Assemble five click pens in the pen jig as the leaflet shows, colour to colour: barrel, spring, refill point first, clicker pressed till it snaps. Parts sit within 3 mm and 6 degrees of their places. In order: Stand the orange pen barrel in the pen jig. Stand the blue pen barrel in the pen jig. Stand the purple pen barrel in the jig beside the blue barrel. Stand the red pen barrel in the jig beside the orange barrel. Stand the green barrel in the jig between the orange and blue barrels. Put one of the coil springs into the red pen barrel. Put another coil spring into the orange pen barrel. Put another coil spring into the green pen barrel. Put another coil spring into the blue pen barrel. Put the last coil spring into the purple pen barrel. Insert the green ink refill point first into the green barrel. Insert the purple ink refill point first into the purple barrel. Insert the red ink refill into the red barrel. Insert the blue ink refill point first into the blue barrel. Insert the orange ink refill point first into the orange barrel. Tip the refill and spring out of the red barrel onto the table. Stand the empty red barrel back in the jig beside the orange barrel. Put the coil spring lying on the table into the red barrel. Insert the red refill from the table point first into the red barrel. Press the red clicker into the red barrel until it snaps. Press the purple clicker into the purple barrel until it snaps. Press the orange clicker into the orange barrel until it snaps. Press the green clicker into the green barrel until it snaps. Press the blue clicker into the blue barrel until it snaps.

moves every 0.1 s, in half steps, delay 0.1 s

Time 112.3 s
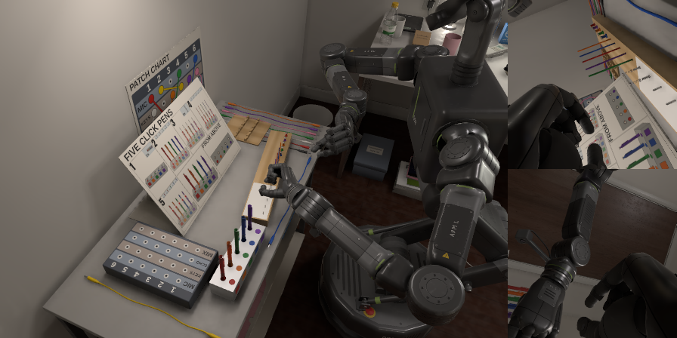C545 R544671443413522456537471412004t515533624i516561625m506543575r490540566l479539560e572668564 L507697438415535539459501409004t518467606i518439608m507457574r490460566l479461560e587671339

L526556562500526500500
L515544538500516500500
L509536519500508500500
L505520507e499508504
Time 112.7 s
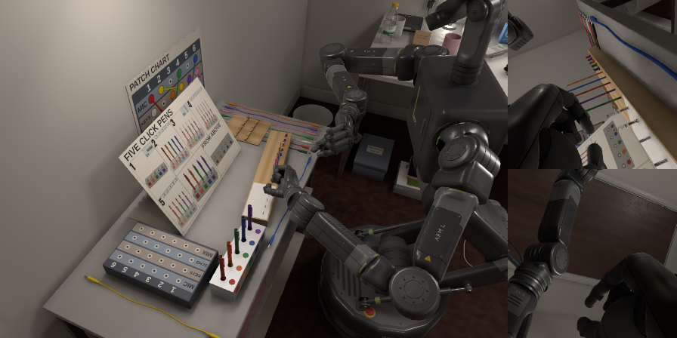C545 R544671443413522456537471412004t515533624i516561625m506543575r490540566l479539560e572668564 L511709450422535551445500416004t518467606i518439608m507457574r490460566l479461560e584683346

Le498498500
hold
hold
L502508500
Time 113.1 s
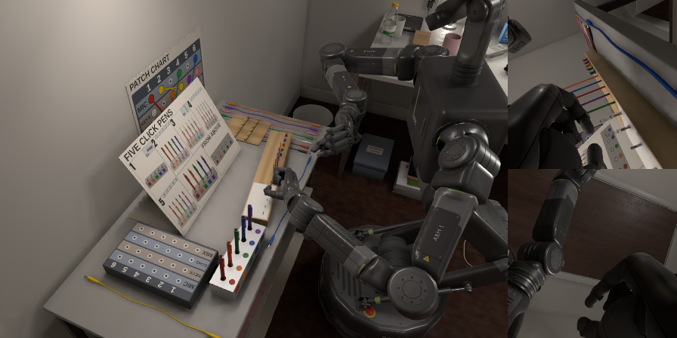C545 R544671443413522456538471412004t515533624i516561625m506543575r490540566l479539560e572668564 L511710450422535552445500417004t518467606i518439608m507457574r490460566l479461560e584684347

L502518500498500500500
L502522502
L502518502
L502510500
